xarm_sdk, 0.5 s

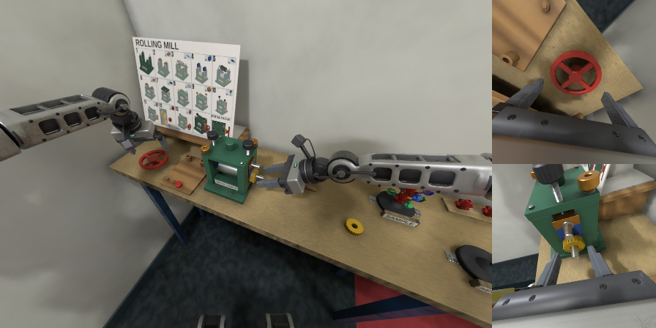R 451 -62 916, 34 77 -54, 91 -41 -2, 51. L 597 348 909, 26 3 -97, -10 99 0, 110. Base. Camera 122 -1 1291, 72 -1 -70, -1 -100 0
right.set_servo_cartesian([451.5, -61.6, 916.5, -177.7, -57.4, 63.8])
right.set_gripper_position(396)
left.set_servo_cartesian([596.7, 347.5, 908.6, 179.9, 15.1, -174.1])
left.set_gripper_position(850)
base.move(0.0, 0.0, 0.0)

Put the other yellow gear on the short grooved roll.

right.set_servo_cartesian([387.5, -181.2, 919.5, -165.6, -17.7, 50.4])
right.set_gripper_position(434)
left.set_servo_cartesian([596.7, 347.4, 908.6, 179.8, 15.1, -174.1])
base.move(0.1, 0.0, 0.0)
